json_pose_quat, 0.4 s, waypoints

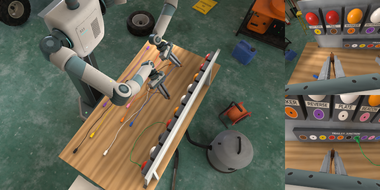R 649 51 119, 69 -13 -71, -19 -98 0, 14. L 611 276 201, 69 13 -71, 19 -98 0, 14. Base. Camera 876 -607 1446, -25 39 -89, 85 52 -2
{"right": {"position": [0.649, 0.051, 0.119], "rotation": [0.037, 0.920, -0.088, 0.379], "gripper": 0.014}, "left": {"position": [0.611, 0.276, 0.201], "rotation": [0.034, -0.921, -0.087, -0.378], "gripper": 0.014}, "base": [0.000, 0.000, 0.000]}

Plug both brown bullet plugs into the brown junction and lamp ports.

{"right": {"position": [0.680, 0.169, 0.110], "rotation": [0.005, 0.923, -0.018, 0.384], "gripper": 0.000}, "left": {"position": [0.638, 0.342, 0.217], "rotation": [0.009, -0.924, -0.024, -0.381], "gripper": 0.000}}
